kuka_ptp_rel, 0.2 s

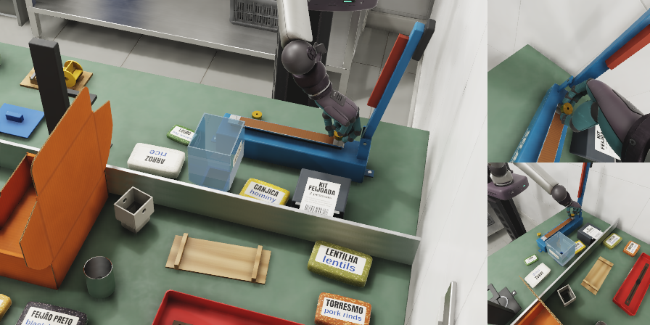R joints 28 57 30 78 19 45 -96, 620 25 931, 1 1 -100, 32 95 2, 19, tips 15 30 124, 24 64 125, 6 64 125, -10 43 56, -22 42 51. Torso joints 742. Base. Camera 1840 -242 2055, -70 2 -71, 0 100 4

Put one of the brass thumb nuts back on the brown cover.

PTP_REL {A1 -0.01, A2 0.38, A3 0.02, A4 0.00, A5 -0.06, A6 -0.31, A7 -0.17}
GRIP(4.9)
